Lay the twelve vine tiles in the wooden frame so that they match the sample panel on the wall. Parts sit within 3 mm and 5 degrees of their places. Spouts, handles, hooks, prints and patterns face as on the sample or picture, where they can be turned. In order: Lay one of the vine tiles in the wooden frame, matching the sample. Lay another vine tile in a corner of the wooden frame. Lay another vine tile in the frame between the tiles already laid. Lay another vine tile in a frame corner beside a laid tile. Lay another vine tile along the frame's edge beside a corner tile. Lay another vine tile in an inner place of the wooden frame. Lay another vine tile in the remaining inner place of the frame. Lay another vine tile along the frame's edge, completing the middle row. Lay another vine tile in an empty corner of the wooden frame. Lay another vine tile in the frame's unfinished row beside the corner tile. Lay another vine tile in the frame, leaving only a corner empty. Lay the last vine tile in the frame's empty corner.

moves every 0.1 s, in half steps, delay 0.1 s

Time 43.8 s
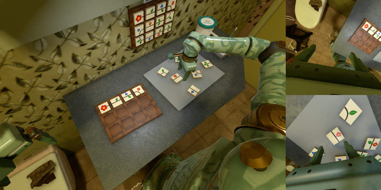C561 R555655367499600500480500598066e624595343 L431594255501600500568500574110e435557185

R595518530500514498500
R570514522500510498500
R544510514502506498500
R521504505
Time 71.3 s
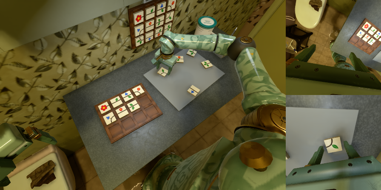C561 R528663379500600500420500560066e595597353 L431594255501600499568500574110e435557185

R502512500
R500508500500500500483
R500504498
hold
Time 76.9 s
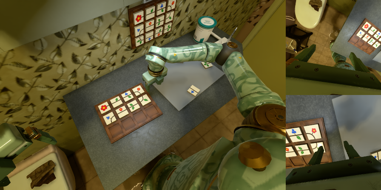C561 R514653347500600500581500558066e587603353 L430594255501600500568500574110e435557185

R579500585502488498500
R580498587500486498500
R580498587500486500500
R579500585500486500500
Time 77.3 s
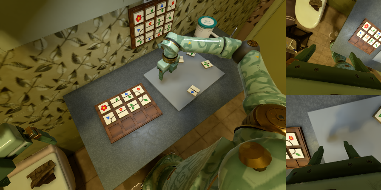C561 R531653366500600500575500566066e603600351 L431594255501600500568500574110e435557185

R579500585502486498500
R580498587502488498500
R579498585500488500500
R579502585500486500500
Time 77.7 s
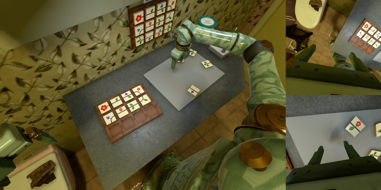C561 R548653386500600500568500573066e612598349 L431594255501600500568500574110e435557185

R579506585502486498500
R577512584502486498500
R570516577502488500500
R563518568502490500500
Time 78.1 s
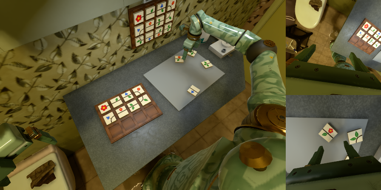C561 R566655404499600499560501580066e613598349 L431594255501600500568500574110e435557185

R551518555502492498500
R534514539502494498500
R520510525502496498500
R508506511
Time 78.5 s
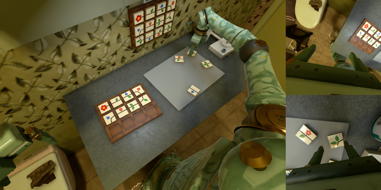C561 R577659417499600500555501584066e607599350 L431594255501600500568500574110e435557185

R502502502500498500500
R500498500
hold
hold
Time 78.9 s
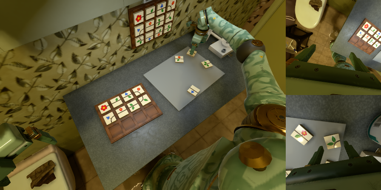C561 R578660419500600500554500584066e605600351 L431594255501600499568500574110e435557185

hold
hold
R500500498
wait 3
R496504501
R494510501
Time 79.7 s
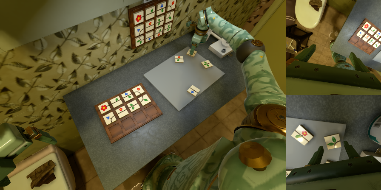C561 R578660418500600500554500584066e605600351 L431594255501600499568500574110e435557185

R494516503
R496518503
R498516500
R500514498
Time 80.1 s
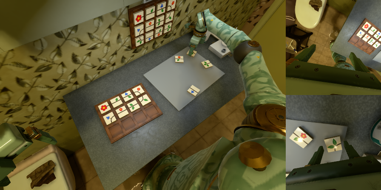C561 R577663419500600500554500584066e603601351 L431594255501600499568500574110e435557185

R500512500
R500508500502500500483
hold
R502500498500500500500
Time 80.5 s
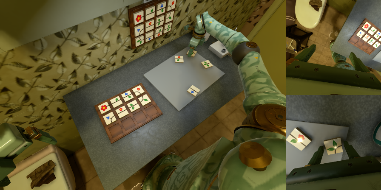C561 R577666419500600500554500584053e602602351 L431594255501600499568500574110e435557185

R502500500500500500497
R500498500
R500492500
R500482498
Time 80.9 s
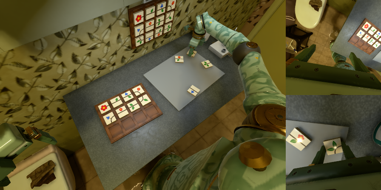C561 R577666419500600501554500584051e603602351 L431594255501600499568500574110e435557185

R499470496
R497460494
R487458484500496500500
R476460471498492500500
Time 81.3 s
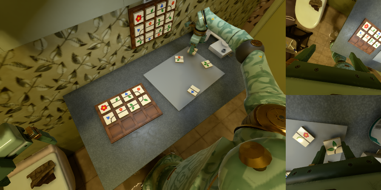C561 R576659418500600501553499585051e604600351 L431594255501600499568500574110e435557185

R461468455498490500500
R449480443500486500500
R439490430500484500500
R432498421498482502500
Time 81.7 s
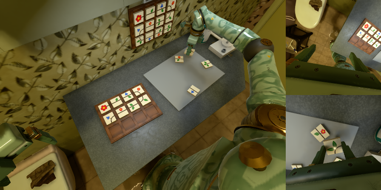C561 R567653408500600501545499589051e610597349 L431594255501600499568500574110e435557185

R425500414498478502500
R420500409498478500500
R415500403498478500500
R413500402498476502500
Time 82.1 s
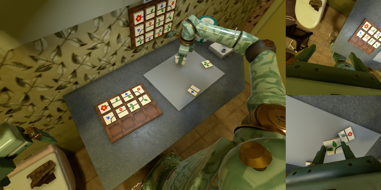C561 R550653389500600501531499595051e612598349 L431594255501600499568500574110e435557185

R413500402498476502500
R415500403498476500500
R415500401498476500500
R415500403498476500500
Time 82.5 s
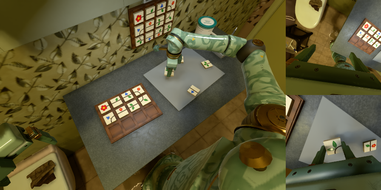C561 R532653367500600501513499599051e605599351 L431594255501600499568500574110e435557185

R415500403498476500500
R415498403498476502500
R415498403500476502500
R415498403500476500500
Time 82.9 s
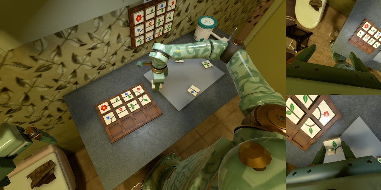C561 R515653349500600500497500600051e588601353 L431594255501600499568500574110e435557185

R415498403498476500500
R417500405498478502500
R419500405500478502500
R417500407500476500500
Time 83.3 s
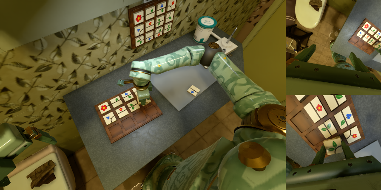C561 R495653325500600500477500597051e566602351 L430594255501600499568500574110e435557185

R420502409498476500500
R422506410498478502500
R429512420500480502500
R437516429500482502500
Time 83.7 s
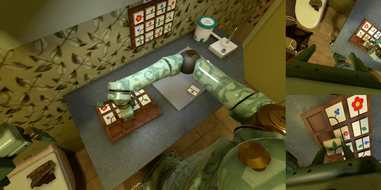C561 R477654305500600500460500592051e544602341 L430594255501600499568500574110e435557185

R447518441500486502500
R458518452500488502500
R471514468498492502500
R483510480498496502500
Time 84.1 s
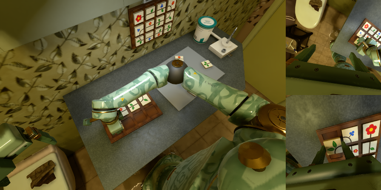C561 R466658292500600500451500587051e530603330 L430594255501600499568500574110e435557185

R493504493500498500500
hold
hold
hold
hold
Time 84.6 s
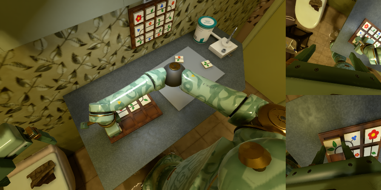C561 R465659291500600500450500586051e528604327 L430594255501600499568500574110e435557185

hold
R502500500
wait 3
R502504498
R502508498
R500512498
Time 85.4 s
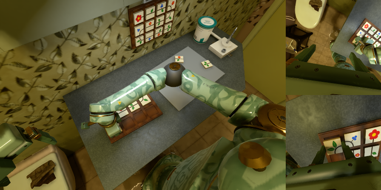C561 R465660290500600500450500586051e528604328 L430594255501600499568500574110e435557185

R500516498
R502516498
R502512500
R500508500
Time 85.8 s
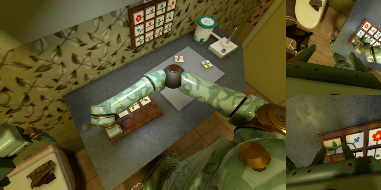C561 R465664290500600500450500586051e528606327 L430594255501600499568500574110e435557185

R500506500
hold
hold
R502500500500500500503
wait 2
R500492500
